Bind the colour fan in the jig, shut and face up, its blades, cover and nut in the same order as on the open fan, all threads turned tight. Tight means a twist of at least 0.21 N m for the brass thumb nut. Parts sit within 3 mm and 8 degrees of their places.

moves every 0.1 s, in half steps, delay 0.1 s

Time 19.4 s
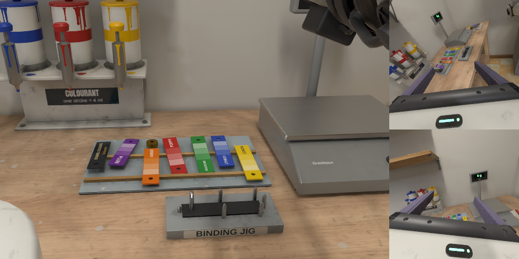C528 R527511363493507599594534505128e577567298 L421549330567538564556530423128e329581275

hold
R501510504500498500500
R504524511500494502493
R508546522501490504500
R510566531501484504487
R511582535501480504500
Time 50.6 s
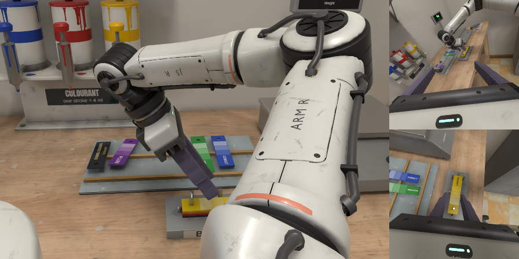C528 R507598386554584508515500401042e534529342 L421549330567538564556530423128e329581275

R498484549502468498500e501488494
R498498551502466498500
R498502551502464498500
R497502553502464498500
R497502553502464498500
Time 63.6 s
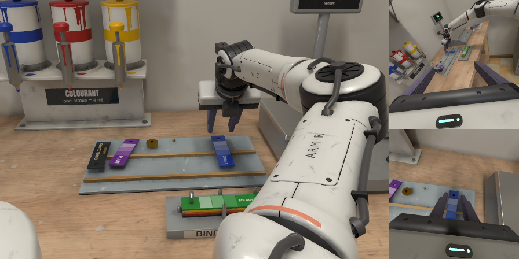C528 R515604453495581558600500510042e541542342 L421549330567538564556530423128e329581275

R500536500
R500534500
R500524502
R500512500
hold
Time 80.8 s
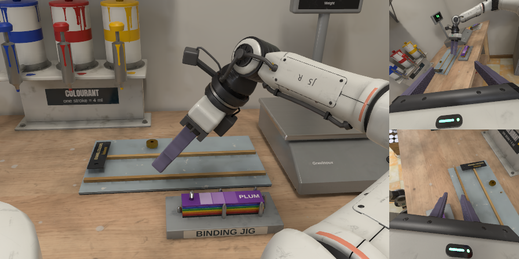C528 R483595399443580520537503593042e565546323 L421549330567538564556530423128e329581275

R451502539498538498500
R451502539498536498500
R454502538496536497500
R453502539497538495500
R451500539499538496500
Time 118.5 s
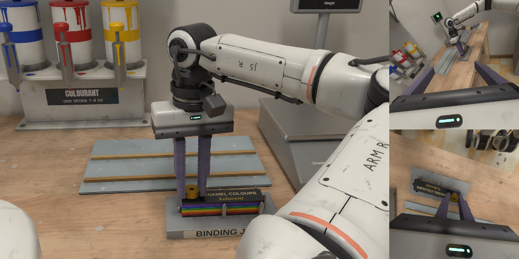C528 R498602383500600500402500483026e554539333 L421549330567538564556530423128e329581275

R500500500500606500500
R500500500500608500500e498494500
R500500500500610500500
R500500500500610500500
R500500500500608500500e500492498
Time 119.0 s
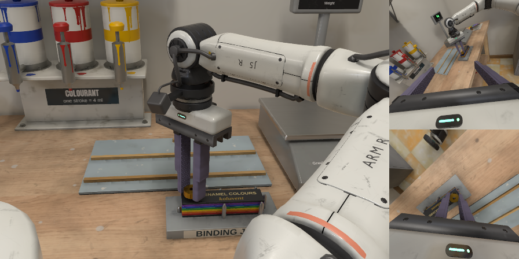C528 R498602383500600500433500574026e554537332 L421549330567538564556530423128e329581275

R500500500500608500500
R500500500500608500500
R500500500500608500500
R500500500500610500500e498494500
R500500500500610500500
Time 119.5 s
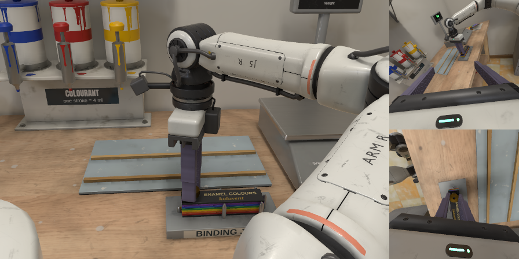C528 R498603383500600500530500595026e554536332 L421549330567538563556530423128e329581275

R500500498500608500500
R500500498500608500500e498490498
R500500500500608500500
R500500500500608500500
R500500500500610500500
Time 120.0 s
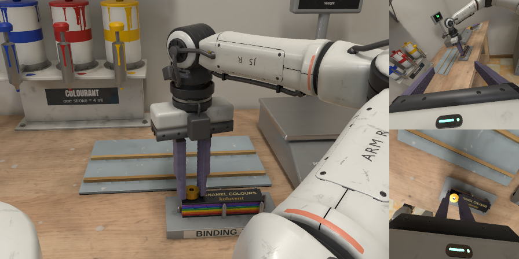C528 R498603383500600500598500522026e554534332 L421549330567538564556530423128e329581275

R500500500500610500500e498490500
R500500500500608500500
R500500500500608500500
R500500500500608500500
R500500500500608500500e496490499
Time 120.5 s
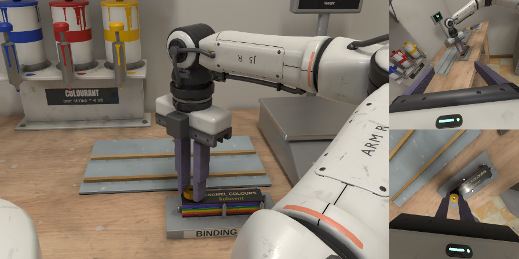C528 R498603383500600500568500426026e553533331 L421549330567538563556530423128e329581275

R500500500500610500500
R500500500500606500500
R500500500500590500500
R500500500500570500500e496490499
R500500500500538500500
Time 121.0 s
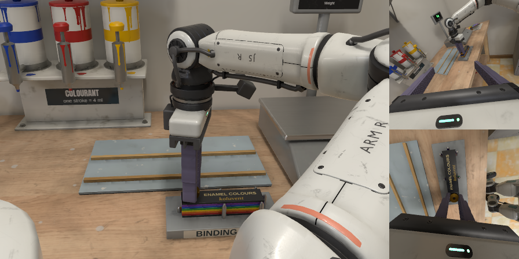C528 R498603383500600500476500403026e553531331 L421549330567538564556530423128e329581275

R500500500500512500500
hold
hold
R500500500500500500510
R500500500500500500509
hold
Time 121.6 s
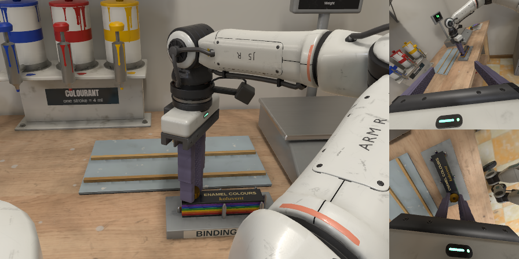C528 R498603383500600500459500409026e553530331 L421549330567538564556530423128e329581275

hold
R500500500500484500500
R500500500500458500500
R500500500500430500500
R500500500500408500500
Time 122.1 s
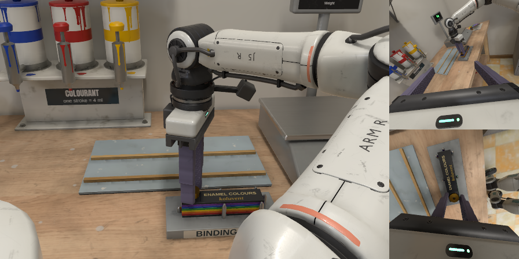C528 R498603383500600500481500402036e553530331 L421549330567538564556530423128e329581275

R500500500500396500500
R500500500500392500500e500500500
R500500500500392500500
R498500500500392500500
R500502500500392500500
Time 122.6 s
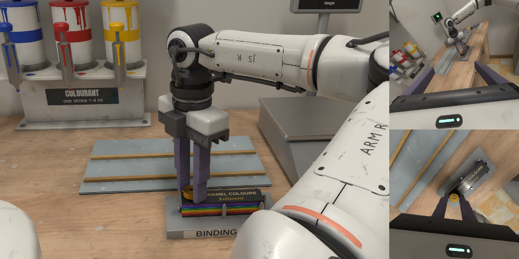C528 R498603383500600500572500431035e553532331 L421549330567538564556530423128e329581275

R500500500500390500500
R500500500500390500500e502502498
R500500500500392500500
R500500500500392500500
R500500500500392500500
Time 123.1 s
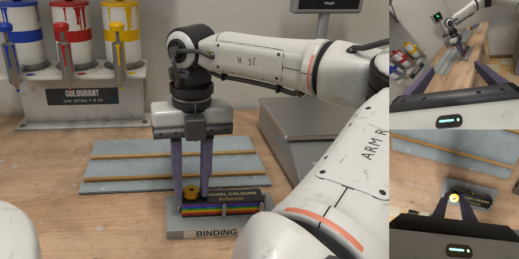C528 R498603383500600500596500528035e553534332 L421549330567538564556530423128e329581275

R500500500500392500500e502502498
R500500500500392500500
R500500500500392500500
R500500500500392500500
R500500500498390500500e500500500
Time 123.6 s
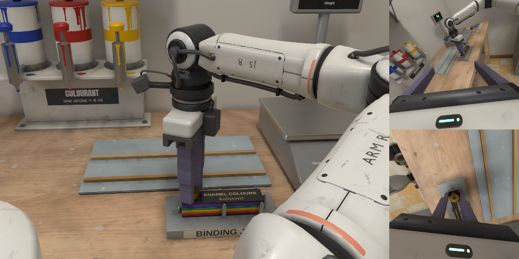C528 R498603383500600501524499597035e554536332 L421549330567538564556530423128e329581275

R500500500498390500500
R500500500500392500500
R500500500500392500500
R500500500500392500500
R500500502500392500500e500500500
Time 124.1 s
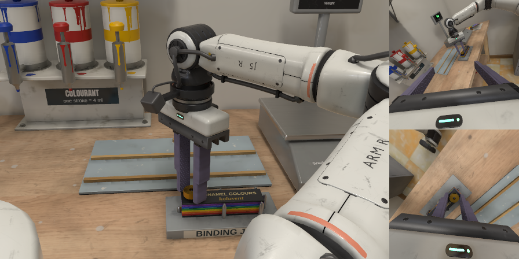C528 R498603383500600500428500569035e554537332 L421549330567538564556530423128e329581275

R500500500500392500500
R500500500500392500500
R500502500500402500500
R500500500500418500500
R500500498500446500500e498498502
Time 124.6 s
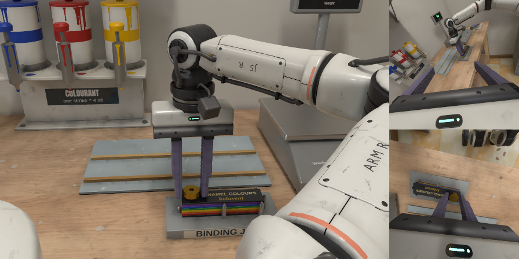C528 R498603383500600500402500478035e554539332 L421549330567538564556530423128e329581275

R500500500500476500500
hold
R500500500
R500500500500502500486
hold
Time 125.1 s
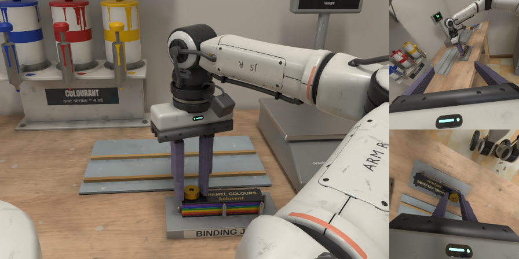C528 R498603383500600500408500461035e554539332 L421549330567538564556530423128e329581275

hold
hold
hold
hold
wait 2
R500500500500514500500
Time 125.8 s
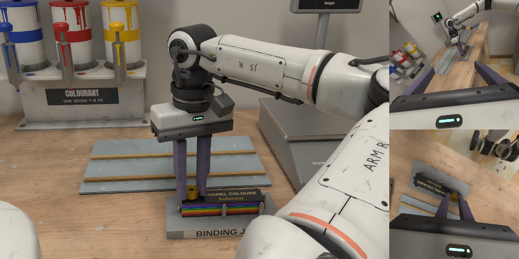C528 R498603383500600500408500462026e554539332 L421549330567538564556530423128e329581275

R500500500500540500493
R500500500500570500504
R500500500500592500500e498492500
R500500500500604500500
R500500500500608500500
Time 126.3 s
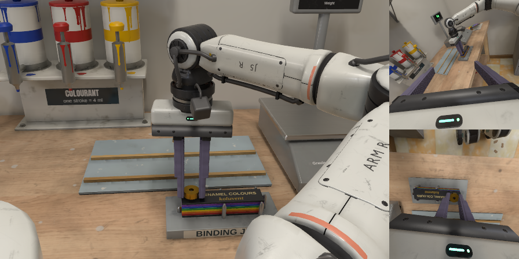C528 R498603383500600500401500510026e554538332 L421549330567538564556530423128e329581275

R500500500500610500500
R500500500500610500500e498492500
R500500500500608500500
R500500500500608500500
R500500500500608500500
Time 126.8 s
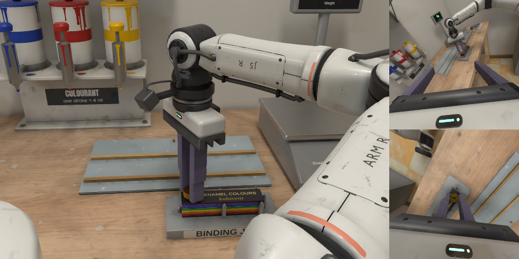C528 R498603383500600500459500591026e554537332 L421549330567538564556530423128e329581275

R500500500500608500500e498492500
R500500500500610500500
R500500500500610500500
R500500500500608500500e498494500
R500500500500608500500
